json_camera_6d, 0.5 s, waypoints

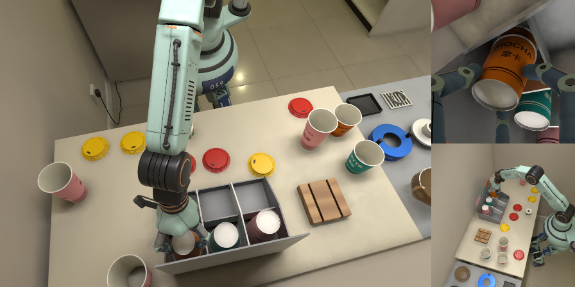R -77 228 646, 4 73 68, 76 -47 46, 58, tips 0 -38 146, 31 18 146, -33 18 146. Base. Camera 823, 0 -48 -88
{"arm": {"position": [-0.077, 0.228, 0.646], "rotation": [-0.653, -0.496, 0.572, 0.756, -0.469, 0.456], "gripper": 0.058, "thumb": [0.000, -0.038, 0.146], "index": [0.031, 0.018, 0.146], "middle": [-0.033, 0.018, 0.146]}, "base": [0.000, 0.000, 0.000]}

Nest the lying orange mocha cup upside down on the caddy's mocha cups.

{"arm": {"position": [-0.077, 0.241, 0.669], "rotation": [-0.653, -0.494, 0.574, 0.756, -0.468, 0.458], "gripper": 0.062, "thumb": [0.000, -0.040, 0.147], "index": [0.033, 0.019, 0.146], "middle": [-0.036, 0.020, 0.146]}, "base": [0.000, 0.000, 0.000]}
